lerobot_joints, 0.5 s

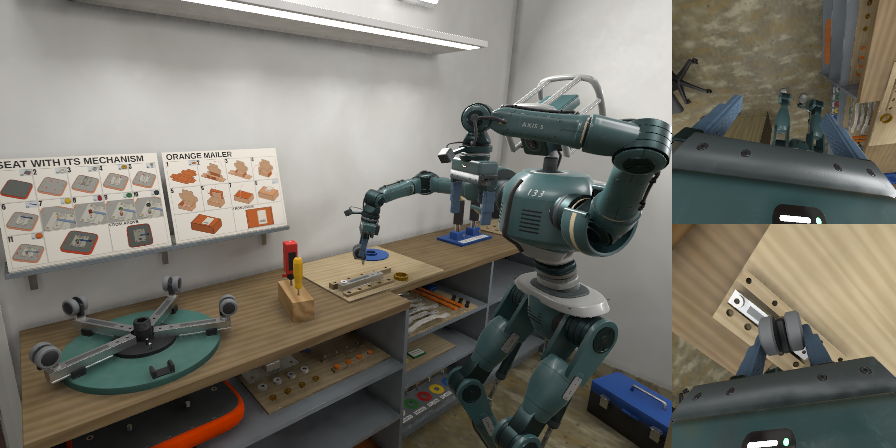R joints 84 74 -91 102 78 -76 46, 471 -406 917, 21 -6 -98, -26 -97 1, 47. L joints 144 38 -120 91 130 -97 44, 431 213 1202, 0 0 -100, 0 -100 0, 110. Torso joints 385. Base. Camera 964 1003 1408, -26 -93 -25, -96 27 1
{"right_j1.pos": 84.4, "right_j2.pos": 73.6, "right_j3.pos": -90.6, "right_j4.pos": 102.4, "right_j5.pos": 77.9, "right_j6.pos": -75.8, "right_j7.pos": 45.7, "right_grip.pos": 43, "left_j1.pos": 144.0, "left_j2.pos": 38.4, "left_j3.pos": -120.3, "left_j4.pos": 91.3, "left_j5.pos": 129.9, "left_j6.pos": -97.1, "left_j7.pos": 44.1, "left_grip.pos": 100, "t1.pos": 385.5, "forward.pos": 0.0, "left.pos": 0.0, "turn_left.pos": 0.0}

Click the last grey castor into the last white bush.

{"right_j1.pos": 84.0, "right_j2.pos": 57.1, "right_j3.pos": -90.2, "right_j4.pos": 83.6, "right_j5.pos": 85.7, "right_j6.pos": -70.0, "right_j7.pos": 5.1, "right_grip.pos": 34, "left_j1.pos": 144.2, "left_j2.pos": 38.3, "left_j3.pos": -120.2, "left_j4.pos": 91.0, "left_j5.pos": 130.1, "left_j6.pos": -97.4, "left_j7.pos": 44.0, "left_grip.pos": 100, "t1.pos": 383.6, "forward.pos": 0.0, "left.pos": 0.0, "turn_left.pos": 0.0}
